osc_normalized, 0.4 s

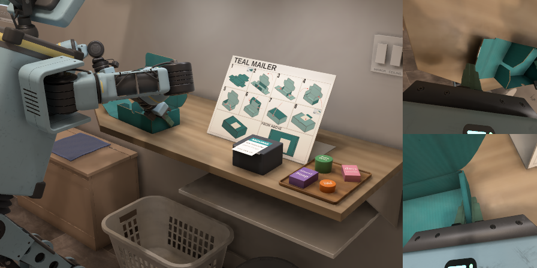R 577 -112 22, 63 -4 -77, -6 -100 1, 9. L 575 236 44, -1 -38 -93, -4 -92 38, 0. Base. Camera -672 -1470 738, 67 64 -38, 68 -73 -2

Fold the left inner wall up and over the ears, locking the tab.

[0.000, 0.000, 0.000, 0.000, 0.000, 0.000, 1.00, 0.004, -0.142, 0.075, -0.094, -0.005, 0.011, 1.00, 0.000, 0.000, 0.000]
